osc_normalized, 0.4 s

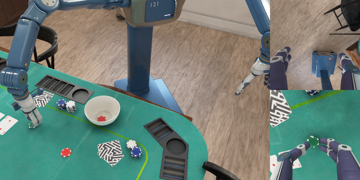R 445 -675 38, -1 1 -100, 86 52 0, 26, tips 0 -22 145, 12 21 146, -12 21 146. L 659 225 139, 0 0 -100, 0 -100 0, 126, tips 0 75 145, 12 -74 147, -12 -74 147. Camera 1214 -497 867, -67 24 -70, 33 94 1

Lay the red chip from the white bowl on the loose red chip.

[0.100, 0.390, 0.361, -0.005, 0.000, 0.185, 0.52, 0.000, 0.000, 0.000, 0.000, 0.000, 0.000, 0.000, 0.006, 0.004, 0.000, 0.000, 0.000, 0.000, 0.000, 0.000, -1.00, 0.000, 0.000, 0.000, 0.000, 0.000, 0.000, 0.000, 0.000, 0.000]
